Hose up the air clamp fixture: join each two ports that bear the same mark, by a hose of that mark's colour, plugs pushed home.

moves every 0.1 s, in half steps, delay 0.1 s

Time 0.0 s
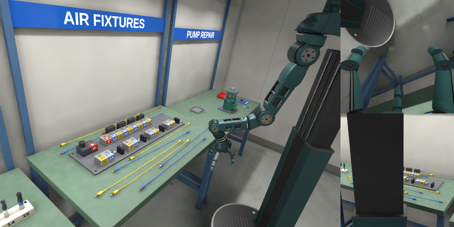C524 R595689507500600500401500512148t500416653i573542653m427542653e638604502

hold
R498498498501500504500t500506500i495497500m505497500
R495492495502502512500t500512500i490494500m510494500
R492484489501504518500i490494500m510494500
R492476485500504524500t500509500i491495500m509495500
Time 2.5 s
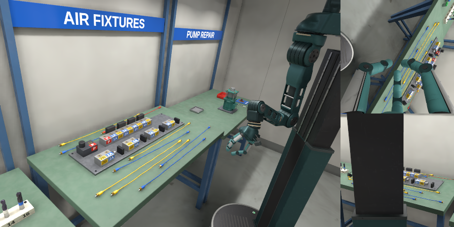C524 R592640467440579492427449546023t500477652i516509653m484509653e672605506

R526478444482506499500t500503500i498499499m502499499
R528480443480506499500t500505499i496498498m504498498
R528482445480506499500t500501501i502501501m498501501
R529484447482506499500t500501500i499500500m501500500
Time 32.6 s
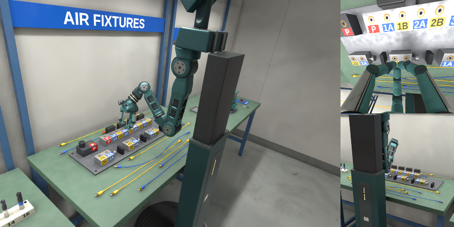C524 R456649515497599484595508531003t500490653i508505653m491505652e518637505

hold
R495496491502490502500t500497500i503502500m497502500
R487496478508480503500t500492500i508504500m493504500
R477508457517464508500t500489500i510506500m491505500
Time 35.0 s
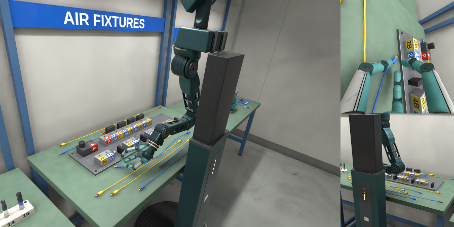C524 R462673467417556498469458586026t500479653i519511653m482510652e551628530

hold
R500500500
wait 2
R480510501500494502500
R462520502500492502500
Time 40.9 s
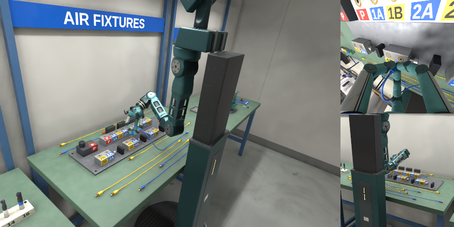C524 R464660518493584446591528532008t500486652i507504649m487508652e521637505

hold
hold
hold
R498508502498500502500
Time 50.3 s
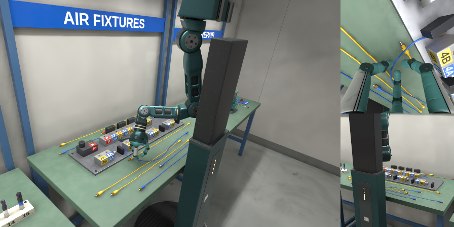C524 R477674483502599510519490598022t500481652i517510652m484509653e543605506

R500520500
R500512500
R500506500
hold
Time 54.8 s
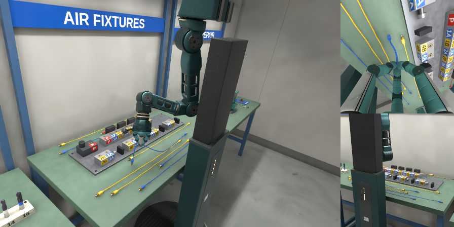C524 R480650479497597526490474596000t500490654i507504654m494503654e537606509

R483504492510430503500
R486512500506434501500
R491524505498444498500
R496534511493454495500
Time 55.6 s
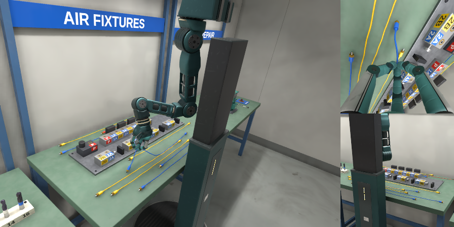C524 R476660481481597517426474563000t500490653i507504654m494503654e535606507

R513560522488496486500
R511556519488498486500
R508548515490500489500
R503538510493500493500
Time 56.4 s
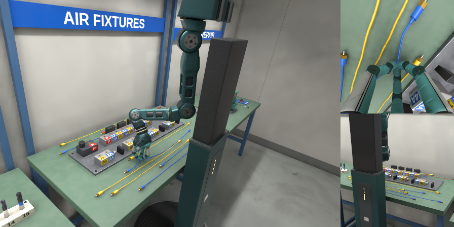C524 R480679486496600503421495562000t500490653i507504654m494503654e533607503

Rt500505496i494496495m507496494
R500500500t500498498i502501498m498501497
Rt500494499i508504499m492505498
Rt500493500i509505500m491505499
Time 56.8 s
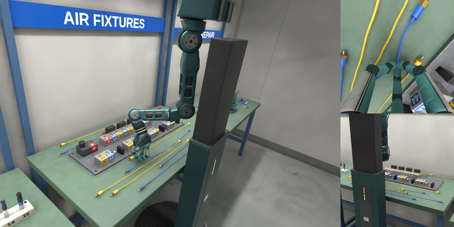C524 R480679486496600503421495562001t500489652i507504653m494504653e532607503

Rt500494500i509505500m491505499
Rt500497500i504502500m496502500
Rt500499500
Rt500497501i503502501m497502501
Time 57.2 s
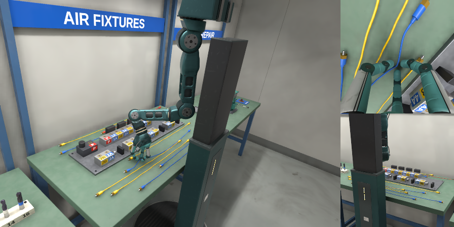C524 R480679486496600503421495562019t500482652i516509652m485509652e532607503

R500494500t500497500
R500488500500500502500
R495476493499500506500i501501500
R489466483497500510500
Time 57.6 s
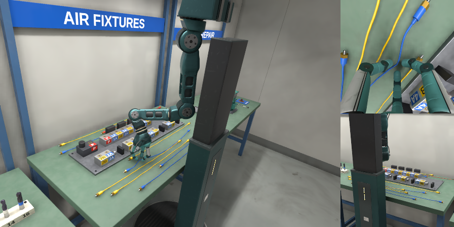C524 R480678486496600504421495562025t500479652i518510653m482510652e533607503

R484460476496500517500
R480460471497500521500
R480468471497500521500
R484478476498498516500
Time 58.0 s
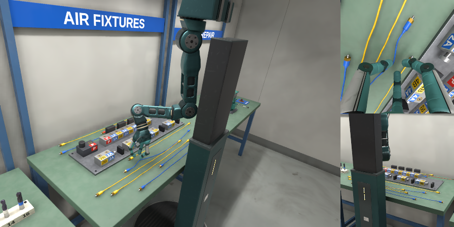C524 R476670481485599502423487562026t500479652i518511653m482511653e536606505

R490488487497498510500
R495496495
hold
hold
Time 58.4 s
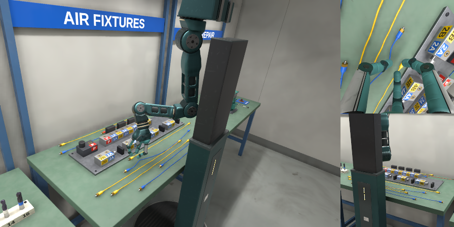C524 R474667478477597500423482562026t500479652i518511653m482511653e538606506

hold
R498492498497494505500
R493484493489486510500
R488488488480474517500
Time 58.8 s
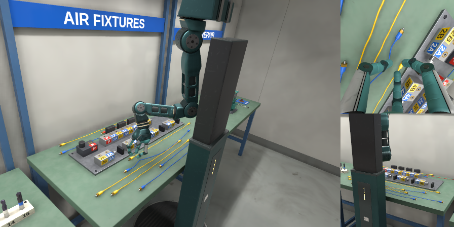C524 R473666478475597497422481560026t500479652i518511653m482511653e538606506

R482496485473462522500
R479502483466452529500
R481506483462448532500
R487508484461450534500
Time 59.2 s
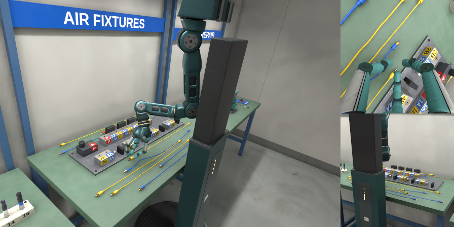C524 R470665473464588469411478540026t500479652i519511653m482511653e540606504

R492506487461452536500
R503506492464458534500
R511510494468464531500
R513520494477476522500
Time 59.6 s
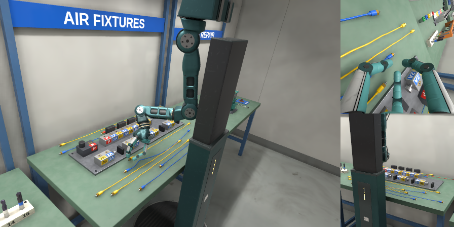C524 R469666470461565435409464519026t500479652i519511653m482511653e539606500

R509532493488486512500
R503534492495492505500
R499528492
R497516496
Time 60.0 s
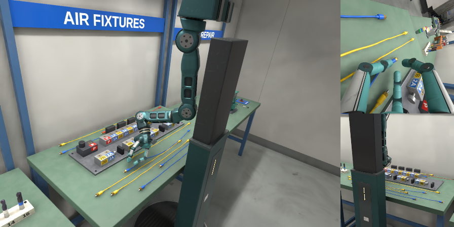C524 R470672468463555425410458513026t500479652i519511653m482511653e535607499

R498508498
hold
hold
hold
R496508486500510498500
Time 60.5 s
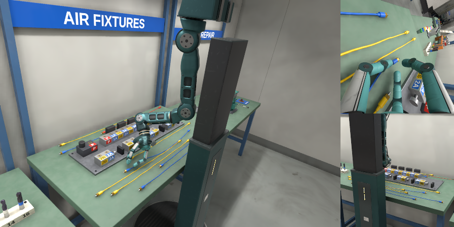C524 R470673468463556426410458513026t500479652i519511653m482511653e534607500

R492516475500518498500
R490522473500516498500
R489522479
R492516487
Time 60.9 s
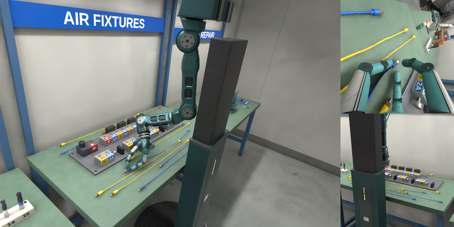C524 R469676464457556429411459521026t500479652i519511653m482511653e536607500

R495508495t500502500i497498500m503498500
R498504498t500504501i495497500m504498500
R500506500m504498500
Rt500504500i495497499m504498500
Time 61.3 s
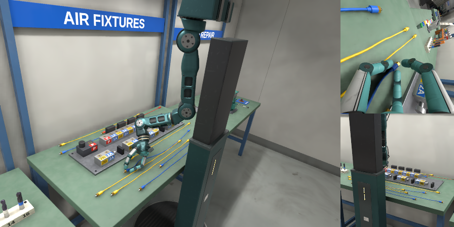C524 R467678462457556429411459522021t500481652i517510653m484509652e534607501

R500504502t500501500
R500504502t500504498i493496497m507496497
R500504502502500500500t500508496i489494494m511494494
Rt500509495i489493493m512493492
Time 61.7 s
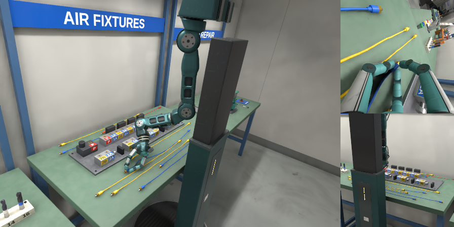C524 R468679462457556429411459522012t500485652i511507652m487507652e534607501

Rt500510496i491495495m512493493
R500498500
R502494500i496498498
R502484500t500508497i499499500m510494495
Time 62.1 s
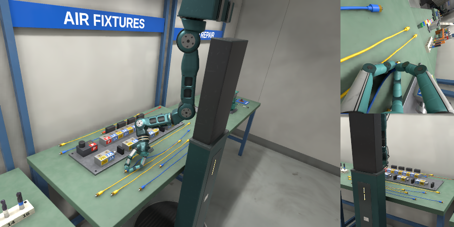C524 R467679463457556430411459522004t500486652i503502647m488507651e534607501

R500472500t500506497i502501501m508495496
R498464500
R500464500
R502470500t500504498i502501501m506496497
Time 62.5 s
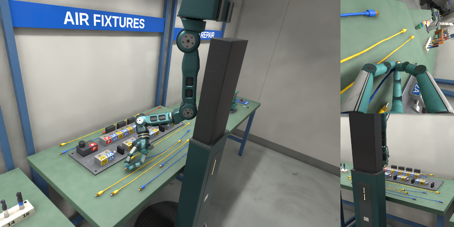C524 R467674462457557430411459521005t500486652i504502648m488507652e536606501

R500480500t500503499i503502502m505497498
R498490500m505497497
hold
Rt500504498
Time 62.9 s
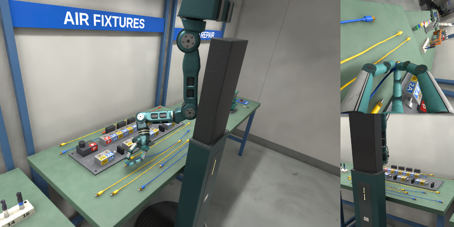C524 R468669463457557430411459521007t500485652i506504649m488507652e538606501

hold
R500498502
R495486507495508495500
R488474516492518487500
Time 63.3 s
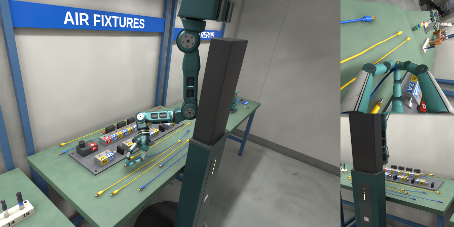C524 R467669463457557430411459521008t500485652i507504650m488507652e538606501

R476468530487534478500
R470470543479548469500
R464470556474558463500
R465472562472562460500
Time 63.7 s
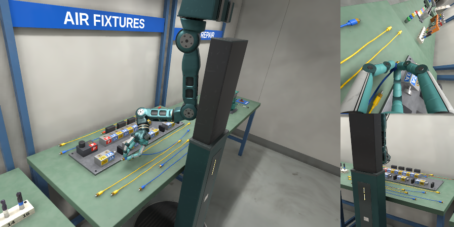C524 R463663469450557435414476544008t500485652i507504650m488507652e538606499

R467474567470564460500
R470476571470566462500
R475478574468566462500i499499499m505496497
R481480578468566462500t500506497i498499498m506495496
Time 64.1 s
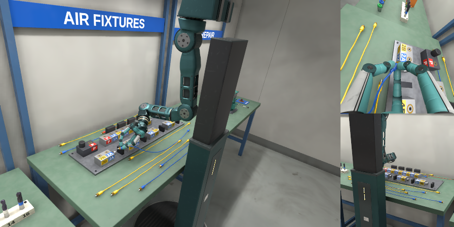C524 R456658483440561448441511580008t500485652i507504650m488507652e535606496

R486482581466566463500t500507497i496498498m508494496
R490484582466564464500t500508497i496498498m509494495
R494486584465564465500t500508496i495497497m510493494
R497488587465566465500t500509495i496497497m512492493
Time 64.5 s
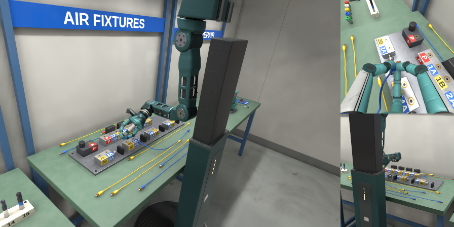C524 R452654500437567462489541590005t500486652i504502648m488507652e533606493

R501488589463566467500m512492493
R503488590463564467500t500509496m512492493
R505488592461564467500i498499499m512492493
R508490594459564468500m512492493
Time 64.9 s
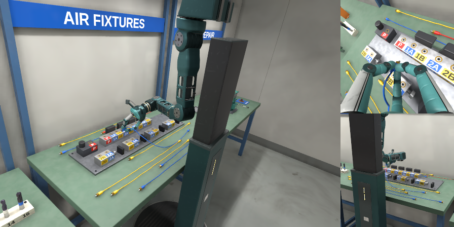C524 R452651519439574472541560569003t500486651i503501647m488507652e529607493

R510490594459564470500m512492493
R512490593459564472500m511492493
R516492593458566474500m511492493
R517496590458566474500m511492493
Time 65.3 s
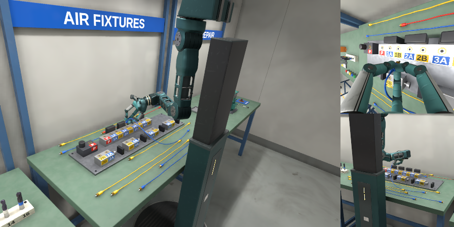C524 R454649539445580476577560523003t500486652i503501647m488507652e526607497

R518504584460562476500m511492493
R515514577463556479500m511492493
R512530557472544486500m511491493
R509542535482530490500m511491493
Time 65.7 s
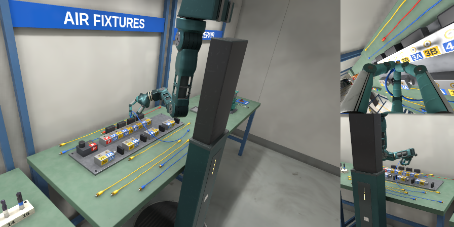C524 R457650557448582476584545470003t500486652i503501647m488507652e523607503

R504542516491516493500m511491493
R503534504t500507496i500499500m509493494
R500520498t500505497i502501501m507494495
R500510498m507494495
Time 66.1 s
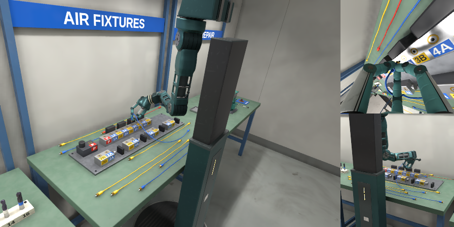C524 R458658562448582475581537454003t500486652i503502647m488507652e522607506

R500504500m507493496
Rt500503499i503502502m503496498
Rm503496498
Rm504495498
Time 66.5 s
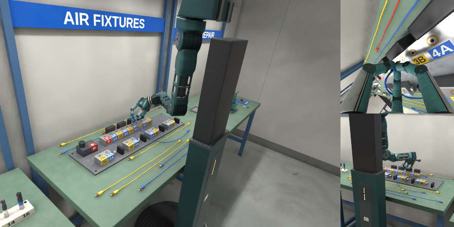C524 R458659562449582476581537455006t500486651i504503648m488507652e522607506

Rm504495498
Rm504495497
Rm504495497
Rm504495497
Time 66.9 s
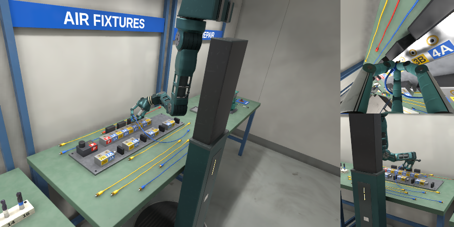C524 R458659562449582476581537455007t500485652i506504649m488507652e522607506

R502504500m503495497
R504510499498500500500m503495498
R502514500m503495498
R500510498m503495498
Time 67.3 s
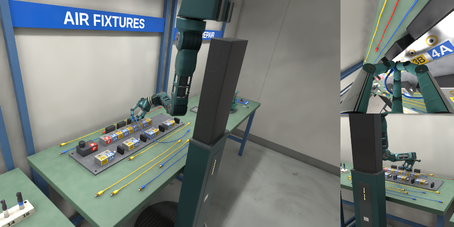C524 R459660562449582475581537454007t500485652i506504649m488507652e522607506

R497506496m504495497
R498506498m504495497
R500506500m504495497
R500504500t500504499m505494497
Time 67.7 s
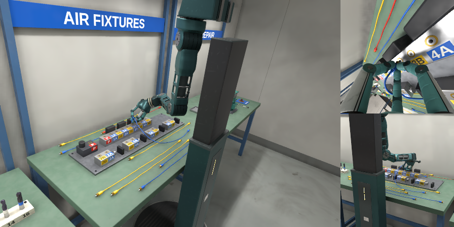C524 R458662561448582475581537454007t500486652i506504649m488507652e522607506

Rt500505498i498499499m506494496
Rt500506497i497498498m507493495
Rt500507497i496498498m509492495
Rt500508496i496497497m510491494
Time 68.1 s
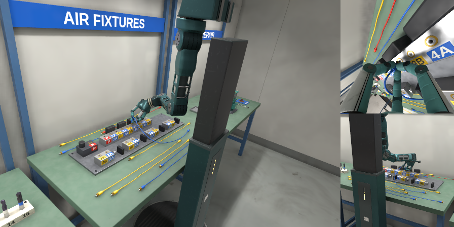C524 R459662561448582475581537454006t500486652i505503649m488507651e522607506

Rt500509496i496497497m511491494
Rt500508496i497498498m510491494
R500500500i498499499m509492494
R500498500m509492494
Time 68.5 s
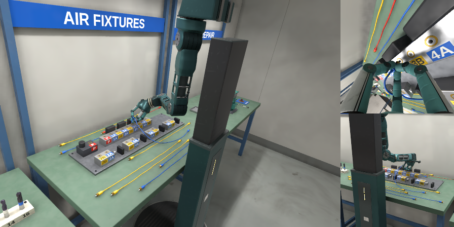C524 R459662561448582475581537454004t500486651i503502647m488507651e522607506

Rt500507497m509492495
Rt500504498i502501501m505494497
Rm505494497
Rm505494496
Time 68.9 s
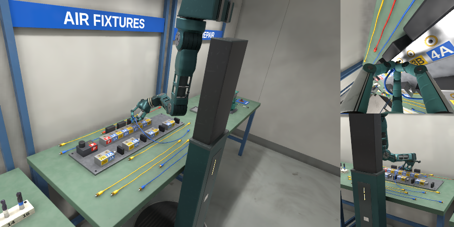C524 R459662561448582475581537454004t500486652i503502647m488507652e522607506

Rt500503499i504502502m502496498
R500500502m502496498
R500502502m502496499
Rm503495498
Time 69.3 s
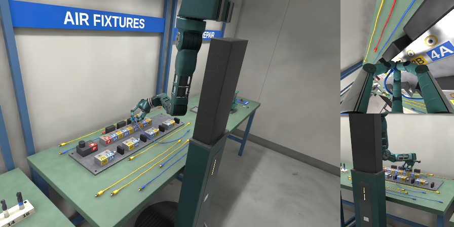C524 R459662561448582475581537454008t500486652i507504649m488507652e522607506

R498504502m503495498
Ri499500500m504494497
Rm504495498
R500502500m505494497
Rt500504498i498499499m506493496
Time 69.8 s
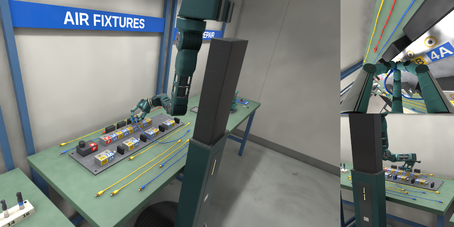C524 R459662561448582475581537454007t500486652i507504649m487507652e522607506

R500498500t500505497i497498498m507492495
R500492498t500506497i496498498m508492495
R500490498t500505498i498499499m507493496
Rt500503499i502501501m503495498
Rt500502499i504502502m502496498
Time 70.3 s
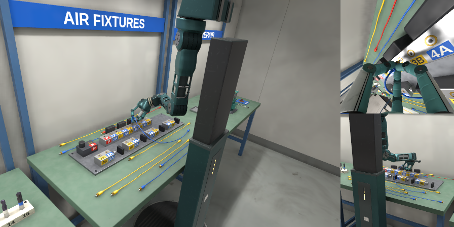C524 R459661561448582475581537454005t500486651i504502648m488507651e522607506

Rm502496498
Rt500503499m502496499
Rm502496499
Rm503496499
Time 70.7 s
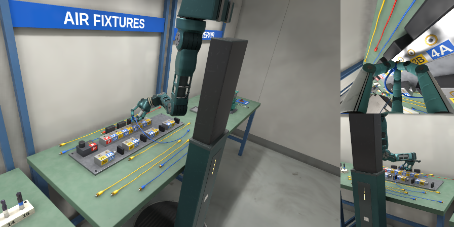C524 R459661561448582475581537454008t500485652i507504649m488507652e522607506

Rm503495498
R500500502496500499500m504495498
R499500504493500495500m503495498
R499502504493500495500m503495498
